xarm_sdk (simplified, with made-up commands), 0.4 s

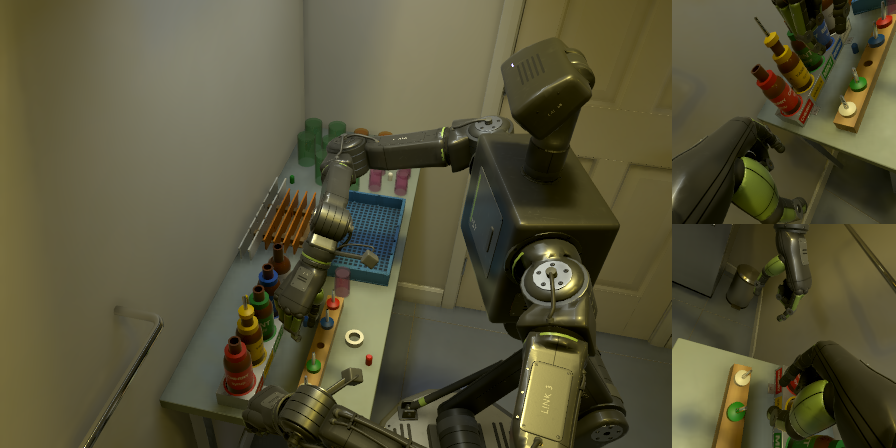R 437 86 158, 1 0 -100, 58 82 0, 15, tips 15 26 124, 15 68 125, 7 43 74, -10 40 66, -21 39 60. L 476 280 123, -1 0 -100, -65 76 1, 41, tips 15 -8 124, 15 -85 125, 6 -44 75, -10 -40 66, -21 -39 59. Base. Camera 410 800 1021, -3 -77 -64, -100 2 2
right.set_servo_cartesian([436.7, 85.8, 158.1, 179.9, 0.4, 144.6])
right.set_gripper_position(131)
right.move_thumb(15.2, 25.8, 124.2)
right.move_index(15.1, 68.0, 125.3)
right.move_middle(6.6, 43.4, 73.5)
right.move_ring(-9.8, 40.1, 66.1)
right.move_little(-21.4, 38.9, 59.6)
left.set_servo_cartesian([476.0, 280.1, 122.5, 179.6, -0.4, -139.7])
left.set_gripper_position(362)
left.move_thumb(15.1, -8.4, 124.2)
left.move_index(14.7, -84.5, 125.4)
left.move_middle(5.9, -44.0, 75.0)
left.move_ring(-9.7, -40.1, 65.7)
left.move_little(-21.4, -39.2, 59.1)
base.move(0.0, 0.0, 0.0)

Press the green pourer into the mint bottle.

right.set_servo_cartesian([418.6, 84.6, 103.6, 180.0, 0.4, 146.6])
right.set_gripper_position(133)
right.move_thumb(15.1, 25.6, 124.2)
right.move_index(14.8, 68.0, 125.3)
right.move_middle(6.6, 43.5, 73.8)
right.move_ring(-9.8, 40.1, 66.2)
right.move_little(-21.2, 39.0, 60.0)
left.set_servo_cartesian([475.9, 280.2, 121.7, 179.5, -0.4, -139.7])
left.set_gripper_position(358)
left.move_thumb(15.0, -8.3, 124.2)
left.move_index(14.7, -84.7, 125.4)
left.move_middle(5.9, -43.9, 75.4)
left.move_ring(-9.7, -39.4, 65.7)
left.move_little(-21.4, -39.2, 58.8)
base.move(0.0, -0.1, 0.0)
